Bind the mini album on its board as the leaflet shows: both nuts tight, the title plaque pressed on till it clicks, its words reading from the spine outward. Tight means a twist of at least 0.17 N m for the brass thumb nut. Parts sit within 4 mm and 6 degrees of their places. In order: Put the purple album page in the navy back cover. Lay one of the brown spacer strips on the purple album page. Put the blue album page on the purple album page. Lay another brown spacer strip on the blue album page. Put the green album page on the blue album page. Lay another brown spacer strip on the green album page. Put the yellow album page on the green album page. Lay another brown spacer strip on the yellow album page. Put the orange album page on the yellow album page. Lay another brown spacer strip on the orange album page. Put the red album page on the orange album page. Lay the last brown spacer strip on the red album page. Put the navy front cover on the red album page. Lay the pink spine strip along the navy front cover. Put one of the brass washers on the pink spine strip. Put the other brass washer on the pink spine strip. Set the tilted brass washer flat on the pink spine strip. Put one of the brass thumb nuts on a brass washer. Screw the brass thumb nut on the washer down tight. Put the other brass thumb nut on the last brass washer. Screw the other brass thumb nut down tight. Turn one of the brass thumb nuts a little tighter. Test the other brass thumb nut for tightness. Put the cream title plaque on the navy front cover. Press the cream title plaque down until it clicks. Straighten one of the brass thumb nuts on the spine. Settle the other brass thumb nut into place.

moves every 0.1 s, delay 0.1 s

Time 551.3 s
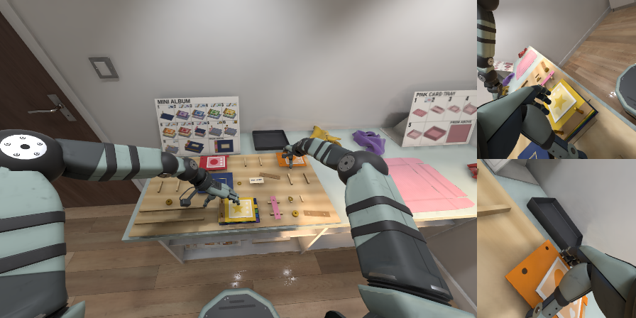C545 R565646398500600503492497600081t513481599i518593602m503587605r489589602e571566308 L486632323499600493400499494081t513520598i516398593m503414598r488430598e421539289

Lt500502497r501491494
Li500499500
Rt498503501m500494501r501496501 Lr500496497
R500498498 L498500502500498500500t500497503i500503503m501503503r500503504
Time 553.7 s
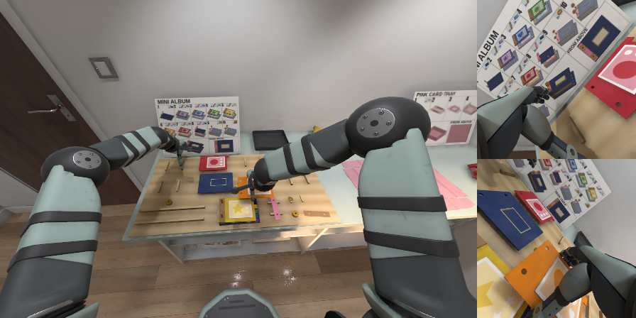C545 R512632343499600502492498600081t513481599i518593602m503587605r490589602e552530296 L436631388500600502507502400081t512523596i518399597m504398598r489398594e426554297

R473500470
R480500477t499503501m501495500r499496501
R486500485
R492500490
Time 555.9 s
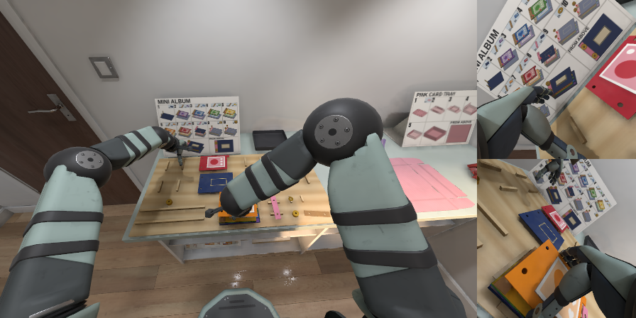C545 R497633326499600501492499600081t513481599i518593602m503586605r490589602e535529293 L436631388500600502507502400081t512523596i518399597m504398598r489398594e426555297

R499503500498498498500
R499504500498497498500
R500503500499497498500
R500502500
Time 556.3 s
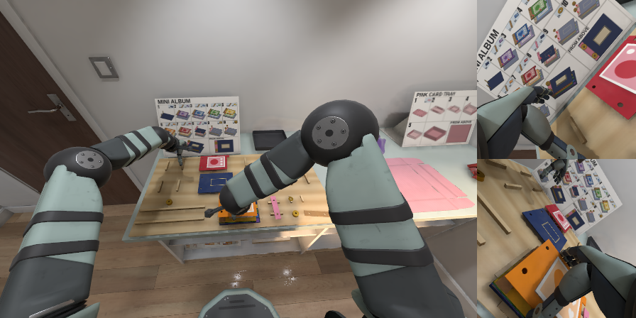C545 R496634327502600499489501599081t513481599i518593602m503587605r490589602e535530293 L436631388500600502507502400081t512523596i518399597m504398598r489398594e426555297

R500503499
R501505498
R501507498
R501510499
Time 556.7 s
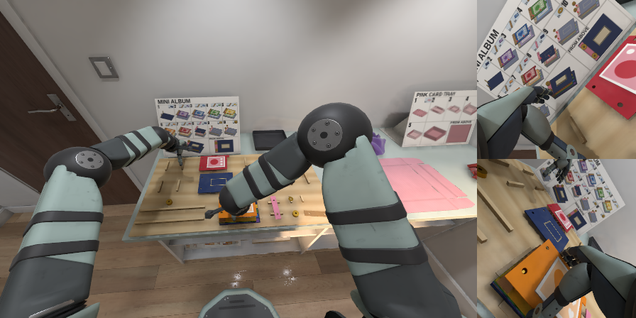C545 R496636327503600499488502599081t513481599i518593602m503587605r490589602e534531294 L436631388500600502507502400081t512523596i518399597m504398598r489398594e426555298

R501512500
R501511499
R501508499
R501505499
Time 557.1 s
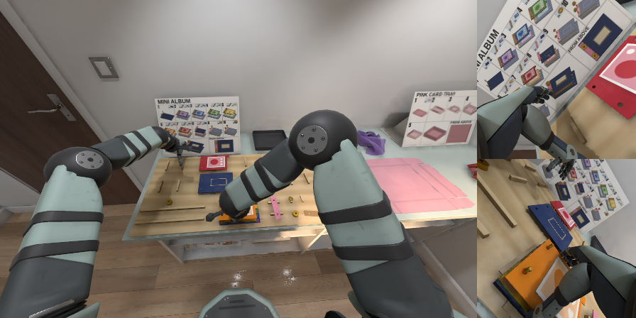C545 R496641327503600499488501599081t513481599i518593602m503587605r490589602e533535296 L436631388500600502507502400081t512523596i518399597m504398598r489398594e426555297

R501502499
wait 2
Rt497502501m500497500r500498500
R501499499t499500500i500499500m500499500r500500501
Rt500499500i500501500m500501500r500501500
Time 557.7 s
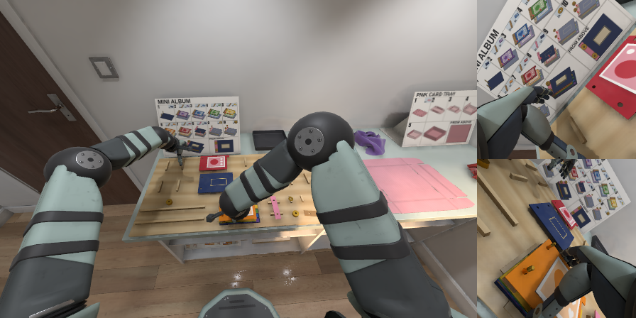C545 R496642327503600499488501599081t512481599i518593602m503587605r490589602e532536296 L436631388500600502507502400081t512523596i518399597m504398598r489398594e426555298

R501498499t501499499i500502499r500501500
R501494499t499499499i500502499m500501500r500501499
R501489499t499499499i500502499m500501500r500501499
R501482499t499495497i500505497m500506498r500505497
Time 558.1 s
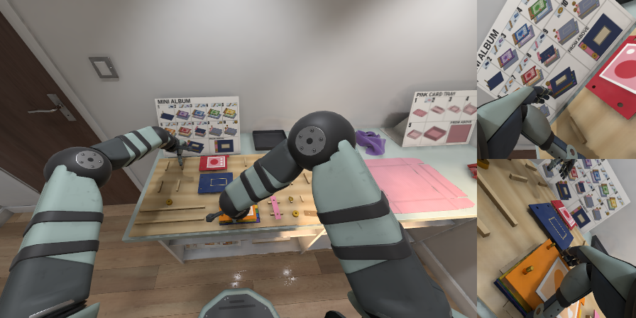C545 R496641327503600499488502599081t513479598i518594601m503588605r490590602e532535296 L436631388500600502507502400081t512523596i518399597m504398598r489398594e426555297

R501477499t501495497i500507496m500510495r500509495
R501480498t501498498m500512493r500509495
R501487499t501502500i500503498r500507495
R500493500
